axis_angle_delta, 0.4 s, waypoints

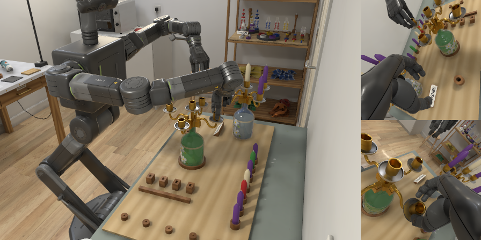R 550 -16 1027, -7 0 -100, -34 94 2, 36, tips 15 21 124, 24 73 126, 6 72 125, -10 40 66, -22 39 59. L 378 259 1056, 0 0 -100, -64 77 0, 45, tips 15 -16 124, 24 -76 125, 6 -77 125, -10 -40 66, -22 -39 59. Base. Camera 805 -1046 1571, -32 82 -48, 93 36 -2

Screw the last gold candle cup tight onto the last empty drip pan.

right position: 0.0 -0.2 0.0; rotation: -0.53 -0.82 -0.22 0.3; gripper: 3.7; thumb: 0.0 0.0 0.0; middle: 0.0 0.0 0.0; little: 0.1 0.0 0.0
left position: 0.0 -0.2 0.1; rotation: 0.79 -0.57 -0.23 0.1; gripper: 4.5; thumb: 0.0 0.0 0.0; index: 0.0 0.0 0.0; middle: 0.0 0.0 0.0; ring: 0.0 0.0 -0.1; little: 0.1 0.0 0.0
base: 0.0 0.0 0.0
